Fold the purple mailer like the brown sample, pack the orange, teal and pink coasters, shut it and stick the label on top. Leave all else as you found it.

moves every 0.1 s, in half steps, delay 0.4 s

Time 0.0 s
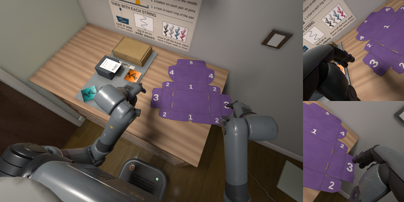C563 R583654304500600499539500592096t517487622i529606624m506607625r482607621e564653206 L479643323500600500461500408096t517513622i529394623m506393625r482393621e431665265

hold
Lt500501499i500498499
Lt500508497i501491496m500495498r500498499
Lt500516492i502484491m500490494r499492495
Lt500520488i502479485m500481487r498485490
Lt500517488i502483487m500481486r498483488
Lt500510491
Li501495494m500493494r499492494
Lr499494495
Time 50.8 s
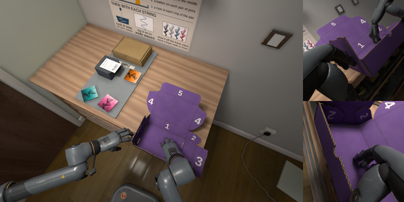C563 R514688267503599487479514597096t517483620i529609622m506608621r482606621e540659167 L461682283539591513426539446074t517494626i528407627m506401625r483403621e347638222

L522482500509492499500t500500499i501495499r500502500
L523484498509494499500t500495499i501496499m500504500r500504500
L527484496508494497500t500497499i501495499m500505500r500505500
Rt500499499i500501499r499506497 L527488496506494498500t500493499i500498499m500506500
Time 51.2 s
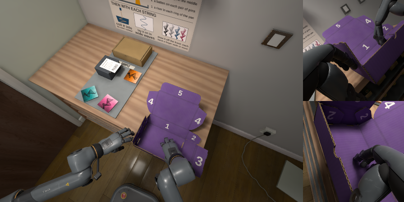C563 R514688268503599487479514597096t517483620i529609622m506608621r482606621e540659167 L464680283537590522430542442063t517489625i527415627m506403625r483405621e353647214

L529490497506494498500t500494499i500501499m500510500r500504500
Ri500502498m500502501 L529494497507496495500t500509500i501491499m500505500r500503500
Rt500499500m500502502 L529496497505496494500t500508500i501490499m500505500r500505500
L523500498504496495500t500509500i501486499m500500499r500502500
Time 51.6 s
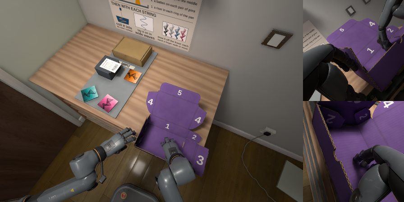C563 R515688268503599487479514597096t517483620i529609622m506609621r482606621e540659167 L467677283536589530434546441054t517485624i526421626m506408625r484410621e358653209

Rm500501502 L514502500i501487499
Rm500501502 Li501488499m500499500
Rm500501502 Lt500501500i501490500
R502502503500500500500 L502502503500500500500
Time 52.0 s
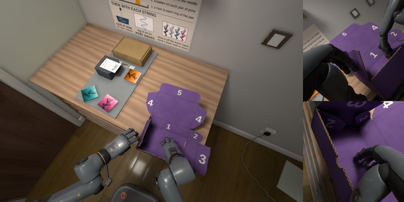C563 R515688268503599487479514597096t517482619i530611620m506612621r482612618e540659167 L472674282537586535438551440055t517489624i526421625m506415625r484414621e365658204

Li500495500
Rm500501501 Li500499500
Li500502500
Rm500499500 Li500503501
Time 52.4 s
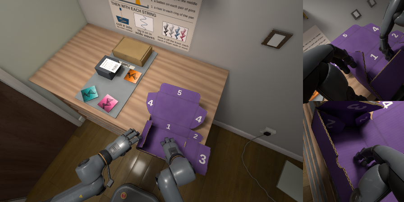C563 R515688268503599487479513597096t517482619i530611620m506612622r482612618e540659167 L473674282537586536439552440062t517491624i527411624m506414625r484414621e367659203

Li500504501
Rm500499499 Li500504501
R499508498496498501500 L503502500i500504500
R498518494488498501500 L508504497499498498500i500504500
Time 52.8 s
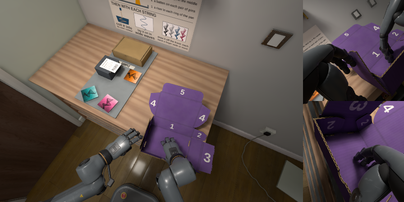C563 R515688268503599488479512597096t517482619i530611620m506613623r482612618e540659166 L473674282537586536439552440064t517492624i528409624m506414625r484414621e367659203

R497524492484498501500 L513506494500496493500t500499500m500502500r500501500
R497526492t500501499m500497501 L515508494500494490500t500498500i500501500m500501500
Rm500496502 L516510499501492487500t500493500i500502500m500503500r500502500
Rm500495503 L517510500501492487500t500487499i500505500m500504499
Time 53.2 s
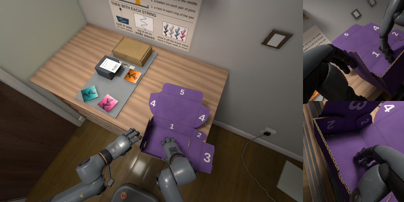C563 R515688268503599487479513597096t517481619i530611620m506614621r482612618e540659167 L474674282537586536439552440061t517492624i527413625m506414625r484414621e367659203

Rt500499500m500494504 L514508500500492490500t501484498i499508499m500506499
Lt500504500i500500499m500499500
Rm500493505 L504504502i500498500m500498501
Li500495501
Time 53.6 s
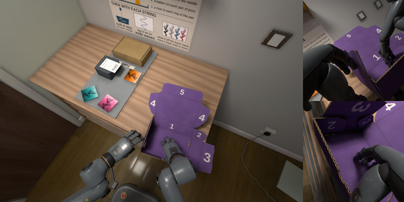C563 R515689268503599486479514597096t517483619i530611620m506615619r482612618e540658168 L476676281542582538446557438055t517488624i527416625m506416625r484416621e373662195

Rm500492505 Li500495501m500499500
hold
R495526493486496500500m500492504 L500500507498506504500t500501500i500496500
R497526495483494500500 L494498519495516511500i500496500
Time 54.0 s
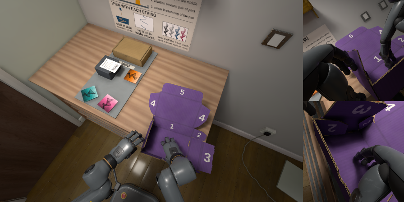C563 R515688268503599487479514597096t517481619i530611620m506615620r482612618e540658167 L478676281544581540450559436052t517487624i527419624m506417625r484416621e378663190

R498528497481492501500m500491504 L488496528493526517500i500496500
R497528500481490501500 L487496534491528518500
R498530497483490500500m500491504 L492496535491526516500t500501500m500499500
R497532495481490501500m500492503 L500498534494524512500
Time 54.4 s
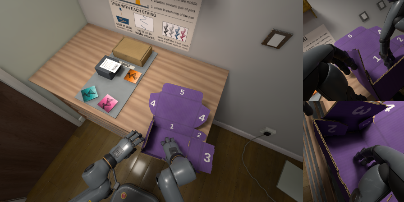C563 R515688268503599487479513597096t517481619i530611620m506615621r482612618e540658167 L477676281543582538447557437056t517490624i527417625m506417625r484416621e376663192

R498532494480488499500t499501501 L505498535494520509500
R497534495480488499500 L508500536495518506500
R497534495478490500500m500494503 L509500538493518505500i500499499
R498536494478490500500m500496503 L509500538493518505500i500500499
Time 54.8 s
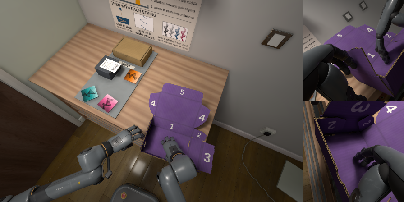C563 R516688269504599486475515596096t518481619i530611620m506611622r482612618e541658169 L475675287540588525430547447058t517490624i527415625m506416624r484416621e362654217

R501536494480490499500t499503501m500497503 L507500531495516503500
R501538494480490499500m500499503 L505502521
R501538494478490500500 L502502510
Rt499502500m500502502 Li500499501
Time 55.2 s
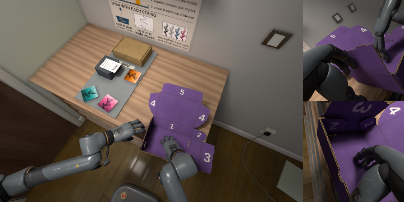C563 R516688270505599484471517594096t517481619i530611620m506609622r482612618e542657171 L477674294538591517421542455058t517490624i527415625m506416624r484416621e359642235

hold
Rm500504502 Li500500501
Rm500505502
Rm500506502
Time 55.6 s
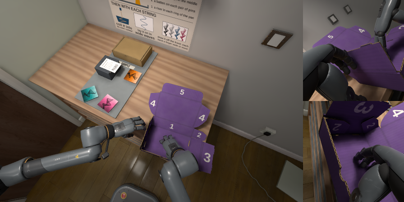C563 R516687270506598483466518592096t517482620i530611620m506607622r482612618e543656173 L477674296538591514418540459058t517491624i527416624m506416624r484416621e359635243

Rt499499500m500507502
L505506507
Rm500508501
Rm500509501 Li500499499
Rt499500499
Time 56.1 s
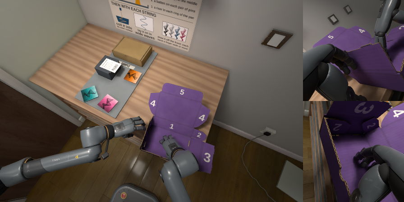C563 R516687270506598483465518592096t517484619i530611620m506608622r482612618e543656173 L477673296538591514418541459058t517491624i527416625m506416624r484416621e359635243

Rm500510500
Rm500511500
Rt500499500
Rm500512499
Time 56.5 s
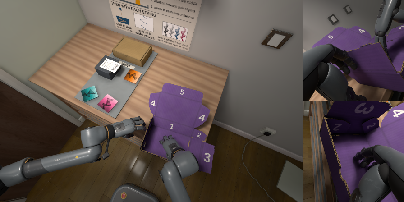C563 R516687270506598483465518592096t517482619i530611620m506609622r482612618e543656173 L477674296539591514418541459058t517491624i527416625m506416624r484416621e359635243

hold
Rm500513498 L509504506i500499501
L515502504500502500500
Rm500513498 L519502503
Rt500501501m500513498 L521502502501504502500
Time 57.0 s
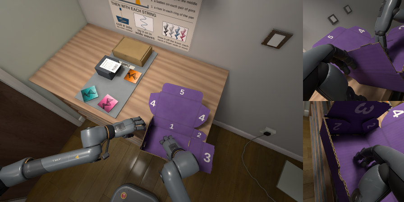C563 R516687270506598483465518592096t517481619i530611620m506610623r482612618e543656173 L477674296538591514418541459058t517491624i527416624m506416624r484416621e359635243

Rm500514498 L522502500
L523502498501502502500i500495500
Rt500503501m500515498 L522504497501504502500i501494500
L522506497501504502500i501492500
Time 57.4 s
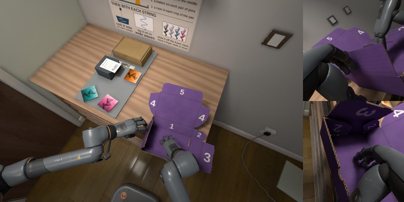C563 R516687270506598483465518592096t517481619i530611620m506610622r482612618e543656173 L480673296539591514418541460057t517491624i527419625m506416624r484416621e361636243

L522508497501504502500
Rt500503501m500515497 L520510498502504503500i501492499
Rm500516497 L514510500
Rt500502500 L508510504
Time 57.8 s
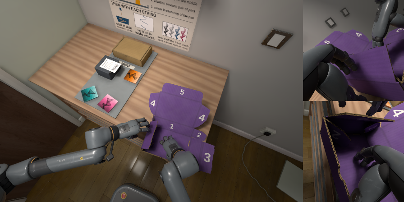C563 R516687269506598483466518592096t517481619i530611620m506611622r482612618e543656173 L483672294538591515417541462056t517491624i527420625m506416624r484416621e363638244

hold
Rm500516496 Li500498500
Li500499501
Rm500517496 L502510496500496500500
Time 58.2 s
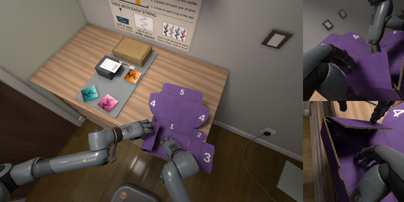C563 R516687269506598483465518592096t517482619i530611620m506611622r482612618e543656173 L486672292537591516416541465059t517491624i527414624m506416624r484416621e365639245

Rt500499500 L498512480500490497500i500500501
L496512466501486494500i500501500
L494512463502486496500i500503500
Rt499499500 L495514465502484496500i500504500
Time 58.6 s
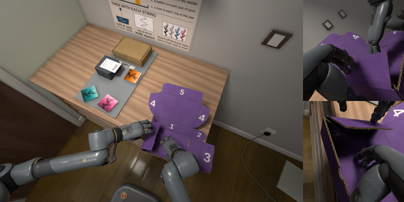C563 R516687269506598483465518592096t517484619i530611620m506611622r482612618e543656173 L486672292537591516416541465059t517491624i527413625m506416624r484416621e365639245

Rm500517496 L494514467499484496500t500499500i500501500m500501500
L499514474501480494500m500501500
R498540501482498498500 L507514483501474492500t500495500i500503500r500501500
L513516491500468490500t500490499i500506500m500503500
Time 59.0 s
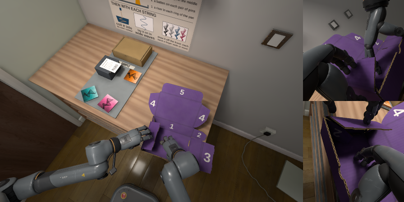C563 R516687269506598483465518592096t517483619i530611620m506612621r482612618e543656173 L485673284539589522421545457060t517491624i527413625m506416624r484416621e365648233

Rm500517497 L517516496500464490500t501486499i499508500m500504500r500502500
L518516497499464488500r500504500
L519516499501464487500t503487499i499507500e578520399
L514514502500474493500t501493499i500506499m500503499e553508436
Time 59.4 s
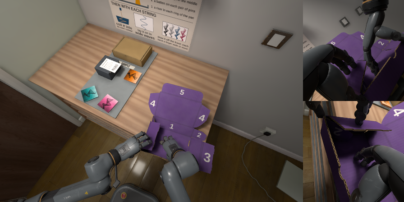C563 R516687269506598483466518592096t517481619i530611620m506611621r482612618e543656173 L485674278541586530433551446057t517489624i527413625m506417625r484417621e369658215

Lt500497500i500504500m500504500r501506500e523502474
R498540501 L505512511t500499500i500504500m500504500r501507500
Lt501500500i500503500
L504512509498500501500t500501500i500502500
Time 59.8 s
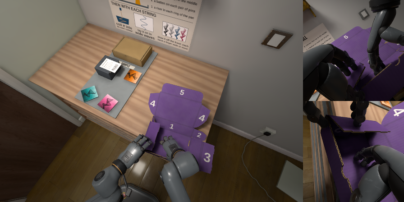C563 R516687269506598483465518592096t516482619i530611620m506612622r482612618e543656173 L487676276539582541454556432043t517479623i527418625m506420625r484420621e385666192

Li500501500
Lt500501500m500499500
Rm500517496 Li500502500m500501500r500501500
hold
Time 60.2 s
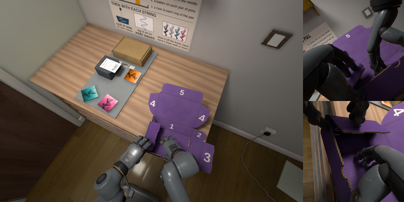C563 R516687269506598483465518592096t516482619i530611620m506612622r482612618e543656173 L487676276539582542455557431041t517480623i527420625m506424624r485427621e388666188

hold
Li500501500
Lm500499500
Rm500517496
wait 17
R493534500480510499500t500502501m500511499r500499501
R489528498478520500500i500501500m500504500r500500501
R487522499477524499500t500506502i500499500m500500501
R487516499477524499500t500496497i500503498m500504498r500504498
